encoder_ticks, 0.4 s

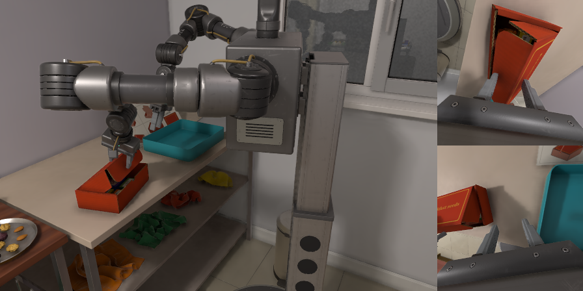R joints 111 36 -125 123 -50 -11 -8, 495 -210 176, 26 17 -95, 2 -98 -17, 50. L joints 95 20 -110 112 -50 -22 84, 521 48 143, 32 -34 -89, 94 2 33, 52. Torso joints 822. Base. Camera -33 982 649, 20 -89 -40, -98 -22 -1
3311,2456,625,3452,1475,1921,1960,50,3126,2279,792,3326,1477,1803,3001,52,822,0,0,2048

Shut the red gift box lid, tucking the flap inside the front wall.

3310,2456,625,3449,1475,1922,1958,50,3067,2276,764,3335,1517,1693,2962,67,822,0,0,2048
